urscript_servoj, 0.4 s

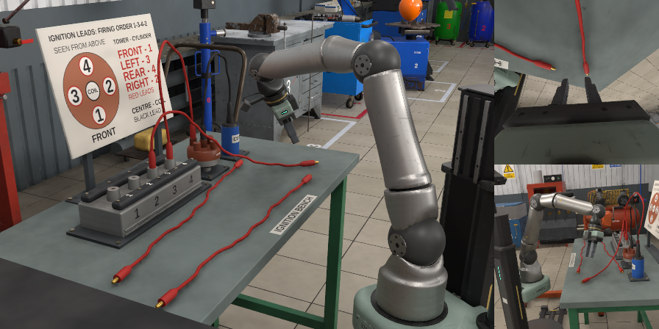R joints 88 19 11 87 -29 82 -53, 38 -503 932, -43 1 -90, -29 -95 13, 31. Torso joints 293. Base. Camera 832 754 1397, -43 -83 -35, -89 46 0
servoj([1.5332, 0.3265, 0.1906, 1.5147, -0.4984, 1.4383, -0.9288])
rq_move(183)
set_torso([0.293])
set_base([0.000, 0.000, 0.0000])

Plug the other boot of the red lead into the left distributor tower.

servoj([1.5564, 0.4486, 0.1715, 1.5187, -0.6993, 1.4394, -1.0339])
set_torso([0.292])
set_base([0.000, 0.000, 0.0001])
